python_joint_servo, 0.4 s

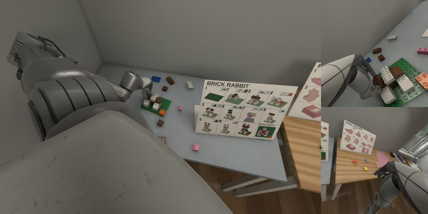R joints 23 46 -4 125 40 -100 34, 588 -381 355, 0 0 -100, 100 -2 0, 104, tips 9 -10 133, 25 112 135, 7 113 135, -11 113 131. L joints -26 78 -29 112 -2 -40 100, 363 575 77, 0 0 -100, -87 -50 0, 14, tips 15 -30 134, 18 -71 135, 7 -49 68, -11 -47 60. Torso joints 829. Base. Head 55 55. Camera 95 60 767, 33 47 -82, 82 -57 0
right.servo_j([0.401, 0.812, -0.064, 2.188, 0.704, -1.740, 0.591])
right.gripper.move(0.104)
right.move_thumb(0.009, -0.010, 0.133)
right.move_index(0.025, 0.112, 0.135)
right.move_middle(0.007, 0.113, 0.135)
right.move_ring(-0.011, 0.113, 0.131)
left.servo_j([-0.450, 1.366, -0.512, 1.949, -0.034, -0.691, 1.753])
left.gripper.move(0.014)
left.move_thumb(0.015, -0.030, 0.134)
left.move_index(0.018, -0.071, 0.135)
left.move_middle(0.007, -0.049, 0.068)
left.move_ring(-0.011, -0.047, 0.060)
torso.move(0.829)
base.move(0.000, 0.000, 0.000)
head.move(0.959, 0.961)

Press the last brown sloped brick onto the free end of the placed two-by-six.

left.servo_j([-0.440, 1.358, -0.520, 1.951, -0.031, -0.706, 1.752])
left.gripper.move(0.000)
left.move_thumb(0.018, -0.053, 0.126)
left.move_index(0.021, -0.047, 0.127)
left.move_middle(0.007, -0.048, 0.068)
